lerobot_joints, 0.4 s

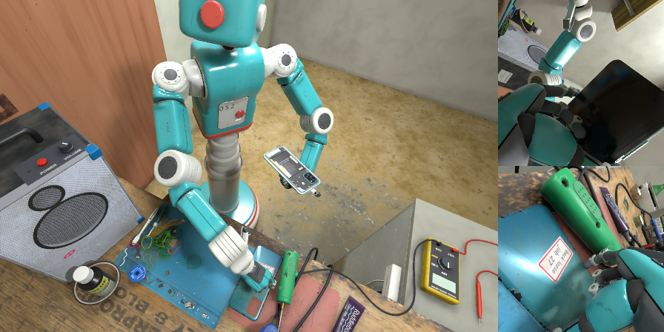R joints 73 19 -55 43 68 -55 -28, 511 -109 9, 3 -6 -100, 76 65 -1, 43, tips 9 -6 79, 9 66 79, 4 29 45, -7 28 40, -14 26 37. L joints 46 34 -85 68 -145 -94 31, 327 84 99, 7 -1 100, -14 99 1, 49, tips 10 10 79, 14 -72 81, 4 -25 69, -7 -25 69, -17 -62 71. Torso joints 244. Camera 601 -220 651, -50 29 -81, 41 91 7
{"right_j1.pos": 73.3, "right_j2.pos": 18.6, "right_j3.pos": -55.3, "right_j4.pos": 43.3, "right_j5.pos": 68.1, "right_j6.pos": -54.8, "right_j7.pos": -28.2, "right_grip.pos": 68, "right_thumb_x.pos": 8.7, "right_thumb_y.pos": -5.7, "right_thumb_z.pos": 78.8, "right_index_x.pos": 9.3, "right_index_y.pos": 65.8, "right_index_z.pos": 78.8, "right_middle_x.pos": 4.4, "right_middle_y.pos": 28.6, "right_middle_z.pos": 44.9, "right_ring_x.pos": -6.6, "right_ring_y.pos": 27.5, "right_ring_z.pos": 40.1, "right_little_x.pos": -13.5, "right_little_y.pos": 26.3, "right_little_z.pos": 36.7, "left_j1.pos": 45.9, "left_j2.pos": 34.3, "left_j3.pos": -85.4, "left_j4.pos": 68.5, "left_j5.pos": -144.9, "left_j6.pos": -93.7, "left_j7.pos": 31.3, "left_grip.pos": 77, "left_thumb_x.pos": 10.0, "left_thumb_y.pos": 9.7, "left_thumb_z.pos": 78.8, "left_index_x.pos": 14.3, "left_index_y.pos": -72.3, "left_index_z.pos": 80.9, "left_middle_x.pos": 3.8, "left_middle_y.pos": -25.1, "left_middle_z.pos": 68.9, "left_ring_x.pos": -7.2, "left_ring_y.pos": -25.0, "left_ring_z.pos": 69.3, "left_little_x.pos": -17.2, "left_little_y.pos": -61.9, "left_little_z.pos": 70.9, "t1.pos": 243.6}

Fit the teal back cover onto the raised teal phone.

{"right_j1.pos": 73.3, "right_j2.pos": 19.0, "right_j3.pos": -55.4, "right_j4.pos": 44.1, "right_j5.pos": 67.9, "right_j6.pos": -55.4, "right_j7.pos": -27.6, "right_grip.pos": 43, "right_thumb_x.pos": 9.1, "right_thumb_y.pos": 2.6, "right_thumb_z.pos": 79.7, "right_index_x.pos": 10.4, "right_index_y.pos": 58.7, "right_index_z.pos": 80.5, "right_middle_x.pos": 4.4, "right_middle_y.pos": 28.6, "right_middle_z.pos": 45.4, "right_ring_x.pos": -6.6, "right_ring_y.pos": 27.6, "right_ring_z.pos": 39.5, "right_little_x.pos": -13.3, "right_little_y.pos": 26.3, "right_little_z.pos": 36.1, "left_j1.pos": 45.9, "left_j2.pos": 34.5, "left_j3.pos": -85.4, "left_j4.pos": 68.9, "left_j5.pos": -144.9, "left_j6.pos": -93.5, "left_j7.pos": 31.2, "left_grip.pos": 53, "left_thumb_x.pos": 10.0, "left_thumb_y.pos": 7.5, "left_thumb_z.pos": 79.3, "left_index_x.pos": 13.9, "left_index_y.pos": -68.3, "left_index_z.pos": 82.4, "left_middle_x.pos": 3.8, "left_middle_y.pos": -25.2, "left_middle_z.pos": 69.0, "left_ring_x.pos": -7.0, "left_ring_y.pos": -25.8, "left_ring_z.pos": 70.3, "left_little_x.pos": -17.3, "left_little_y.pos": -62.3, "left_little_z.pos": 70.3, "t1.pos": 243.4}
